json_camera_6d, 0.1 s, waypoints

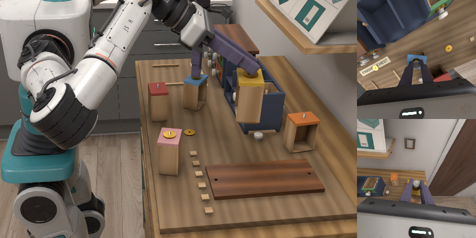R 150 -114 935, 81 50 30, 0 52 -85, 24. L 55 -149 1390, -2 86 51, -21 50 -84, 24. Base. Camera 724, 2 -86 -51
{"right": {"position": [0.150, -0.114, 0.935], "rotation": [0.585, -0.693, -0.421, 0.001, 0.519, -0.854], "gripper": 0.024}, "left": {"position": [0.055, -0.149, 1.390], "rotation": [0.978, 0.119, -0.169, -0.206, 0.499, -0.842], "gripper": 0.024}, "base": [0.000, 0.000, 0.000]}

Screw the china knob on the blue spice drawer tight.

{"right": {"position": [0.150, -0.114, 0.936], "rotation": [0.592, -0.693, -0.411, 0.008, 0.516, -0.857], "gripper": 0.000}, "left": {"position": [0.055, -0.148, 1.391], "rotation": [0.968, 0.142, -0.208, -0.251, 0.493, -0.833], "gripper": 0.035}, "base": [0.000, 0.000, 0.001]}
